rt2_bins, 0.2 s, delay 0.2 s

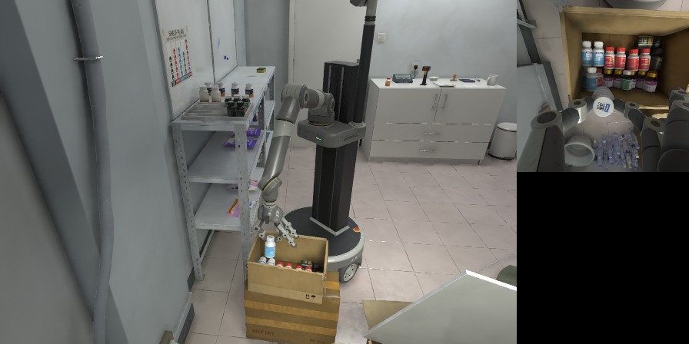R 620 253 662, 0 0 -100, -62 78 0, 31, tips 0 -28 175, 30 114 166, 0 27 178, -30 112 167. Base. Camera 1325 1140 1577, -53 -72 -46, -80 60 -3

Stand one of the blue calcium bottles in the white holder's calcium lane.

0 125 117 159 124 128 107 230 128 131 127 128 125 130 128 121 126 128 126 130 128 128 128
